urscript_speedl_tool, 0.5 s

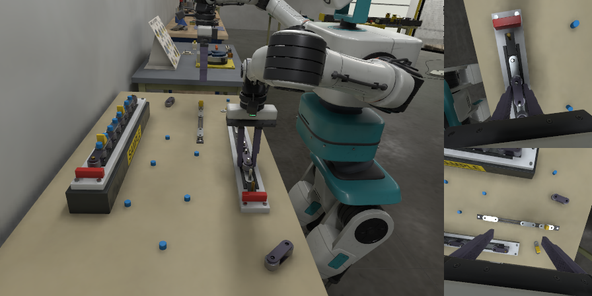R -53 292 1141, 0 100 0, -5 0 100, 128. L 94 446 779, 0 100 0, -100 0 -5, 29. Base. Camera 479, 2 46 89, 100 -5 0

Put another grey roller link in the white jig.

speedl(in_tool([0.000, 0.000, 0.000, 0.00, 0.00, 0.00]), a=5) # right
rq_move(0) # right
speedl(in_tool([0.045, 0.009, -0.127, -0.01, 0.00, 0.12]), a=5) # left
rq_move(180) # left
set_base([0.000, 0.000, 0.000])
